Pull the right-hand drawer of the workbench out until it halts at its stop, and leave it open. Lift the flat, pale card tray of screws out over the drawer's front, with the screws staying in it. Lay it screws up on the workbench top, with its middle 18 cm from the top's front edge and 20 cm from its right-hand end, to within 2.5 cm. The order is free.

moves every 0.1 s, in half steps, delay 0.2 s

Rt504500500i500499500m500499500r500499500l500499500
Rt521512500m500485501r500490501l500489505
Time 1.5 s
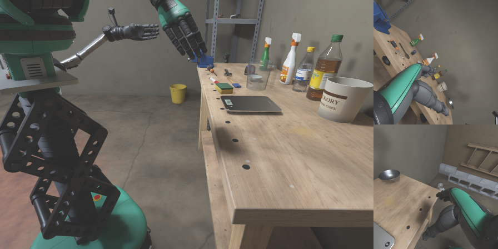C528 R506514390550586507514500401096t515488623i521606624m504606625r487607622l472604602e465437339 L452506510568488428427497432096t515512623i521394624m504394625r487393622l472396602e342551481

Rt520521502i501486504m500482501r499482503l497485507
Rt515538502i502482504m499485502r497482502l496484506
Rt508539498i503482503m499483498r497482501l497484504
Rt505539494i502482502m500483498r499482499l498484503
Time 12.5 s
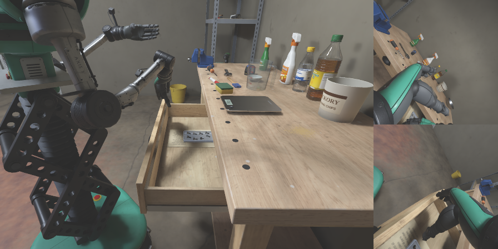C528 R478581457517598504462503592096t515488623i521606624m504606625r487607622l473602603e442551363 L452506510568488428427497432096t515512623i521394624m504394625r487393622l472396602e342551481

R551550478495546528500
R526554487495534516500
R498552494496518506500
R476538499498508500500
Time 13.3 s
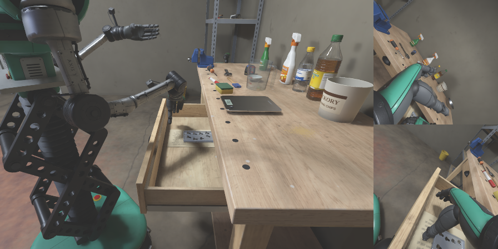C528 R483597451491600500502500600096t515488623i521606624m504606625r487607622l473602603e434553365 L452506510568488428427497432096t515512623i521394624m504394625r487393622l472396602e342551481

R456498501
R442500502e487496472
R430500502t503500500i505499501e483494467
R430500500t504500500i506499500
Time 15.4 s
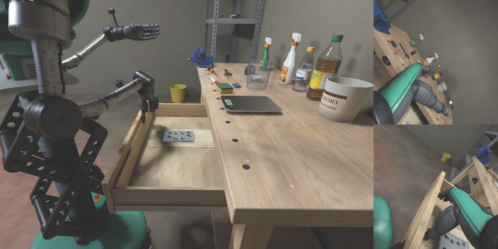C528 R454596451492600500502500600096t514488622i521605624m504606625r487607622l472603603e421551353 L452506510568488428427497432096t515512623i521394624m504394625r487393622l472396602e342551481

R480504501
R482504499t506501500
R482504499i503503499
R482504501
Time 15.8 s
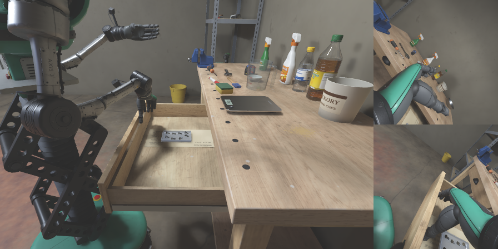C528 R451596451492600500502500600096t514488623i520606624m504606625r487607622l472603603e420551353 L452506510568488428427497432096t515512623i521394624m504394625r487393622l472396602e342551481

R500500500
R502502500t506501501
Rt505501501i506501500
R496502502
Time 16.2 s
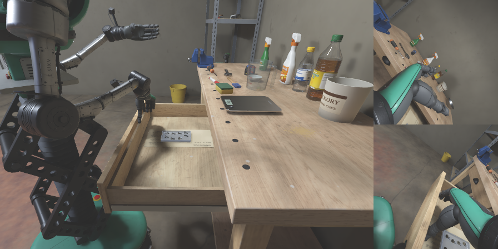C528 R451596451492600500502500600096t518488623i520607624m504606625r487607622l472603603e420551352 L452506510568488428427497432096t515512623i521394624m504394625r487393622l472396602e342551481

Rt502501500
Rt500502500
R502504498t499502500
R526508489t500502501i503500500
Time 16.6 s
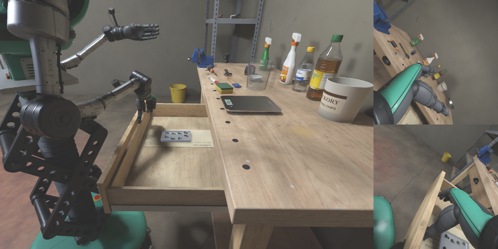C528 R451597451492600500502501600096t519487623i522607624m504606625r487607622l472603603e420551352 L452506510568488428427497432096t515512623i521394624m504394625r487393622l472396602e342551481

R555510478500498496500
R581514467t497502501
R595514463500500494500t496500500i497499500
R599518461500500494500e542492493
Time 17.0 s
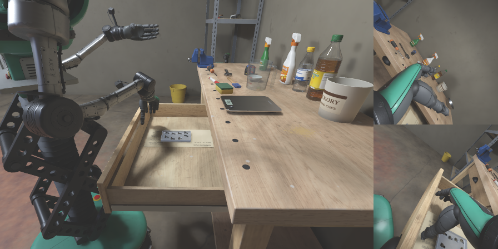C528 R457598449493600500501501600096t519488623i525607624m504606625r487607622l472603603e423550351 L452506510568488428427497432096t515512623i521394624m504394625r487393622l472396602e342551481

R593520465500500494500i497499500e538494499
R585522471e538494503
R571524476500500496500
R551522486
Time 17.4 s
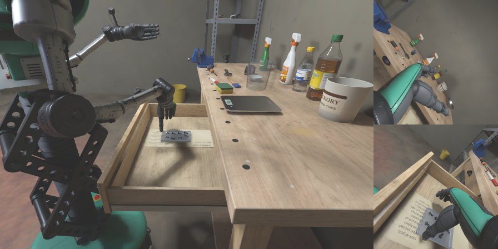C528 R478601441496600500501500600096t515488623i522606624m504606625r487607622l472603603e432549349 L452506510568488428427497432096t515512623i521394624m504394625r487393622l472396602e342551481

R530518493
R514510498
hold
hold
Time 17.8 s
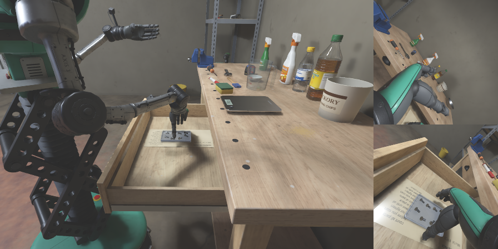C528 R490606437498600500501500600096t515488623i521605624m504606625r487607622l472603603e438548350 L452506510568488428427497432096t515512623i521394624m504394625r487393622l472396602e342551481

hold
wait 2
R500504500
R502510502
R504512502
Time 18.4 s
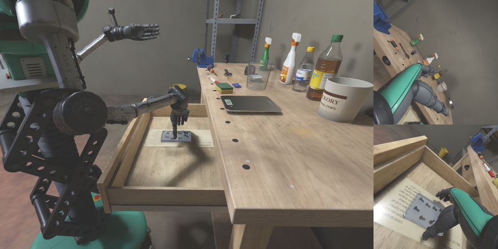C528 R490607437498600500501500600096t515488623i521605624m504606625r487607622l472603603e438548351 L452506510568488428427497432096t515512623i521394624m504394625r487393622l472396602e342551481

R504510500
R504510500
R502510502
R502510502500498500500
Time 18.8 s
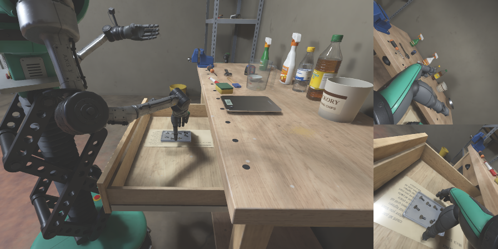C528 R491609437498600500501500600096t515488623i521605624m504606625r487607622l472603603e439548352 L452506510568488428427497432096t515512623i521394624m504394625r487393622l472396602e342551481

R504510500
R504510500
R500510500
R498510500
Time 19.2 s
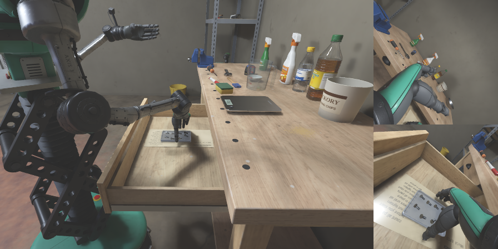C528 R492611437498600500501500600096t515488623i521605624m504606625r487607622l472603603e439548353 L452506510568488428427497432096t515512623i521394624m504394625r487393622l472396602e342551481

R500512500
R500512500
R500510500
R500510500
